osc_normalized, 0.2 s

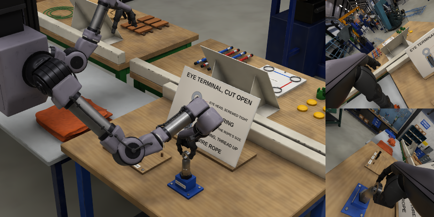R 467 -418 168, 0 0 -100, 7 100 0, 16, tips 13 25 124, 22 69 125, 5 43 71, -11 41 63, -27 37 57. L 622 128 486, 0 0 -100, -100 0 0, 96, tips 15 12 123, 26 -105 124, 5 -106 125, -16 -106 122, -40 -102 103. Base. Camera -722 -1545 1338, 59 63 -51, 73 -69 0

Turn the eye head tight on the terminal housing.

[0.000, 0.000, 0.000, 0.000, 0.000, 0.000, 0.98, 0.005, 0.009, -0.008, -0.001, -0.010, -0.002, 0.000, 0.000, -0.018, 0.000, 0.000, -0.012, 0.000, 0.000, -0.006, 0.000, 0.000, 0.000, 0.000, 0.000, 0.000, -1.00, 0.000, 0.000, 0.000, 0.000, 0.000, 0.000, 0.000, 0.000, 0.000, 0.000, 0.000, 0.000, 0.000, 0.000, 0.000, 0.000, 0.000, 0.000]
